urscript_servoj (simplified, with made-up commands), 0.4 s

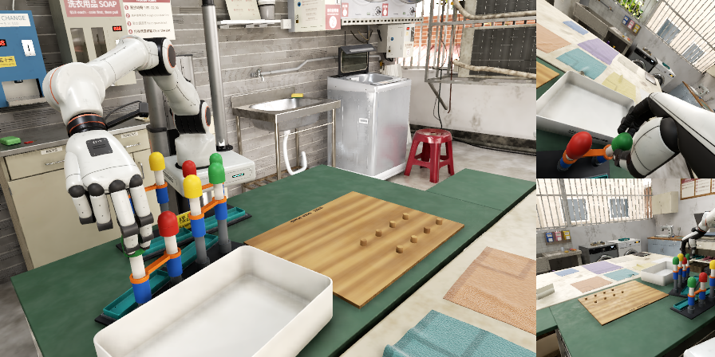R joints 36 45 55 16 59 -67, 768 -370 1002, 6 1 -100, 100 4 6, 30, tips 22 39 176, 34 90 177, 9 91 178, -14 61 79, -32 59 72. Torso joints 478. Base. Camera 1417 -451 1317, -82 46 -34, 50 86 -6
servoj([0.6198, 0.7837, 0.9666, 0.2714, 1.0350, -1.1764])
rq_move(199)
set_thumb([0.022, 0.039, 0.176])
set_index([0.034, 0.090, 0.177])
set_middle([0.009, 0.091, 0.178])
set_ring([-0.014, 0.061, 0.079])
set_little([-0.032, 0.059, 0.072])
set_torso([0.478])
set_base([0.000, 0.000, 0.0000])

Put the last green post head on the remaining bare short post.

servoj([0.6199, 0.7875, 0.9880, 0.2915, 1.0072, -1.1862])
rq_move(227)
set_thumb([0.022, 0.044, 0.175])
set_index([0.033, 0.088, 0.178])
set_middle([0.009, 0.089, 0.177])
set_little([-0.031, 0.059, 0.073])
set_base([0.000, 0.000, 0.0001])
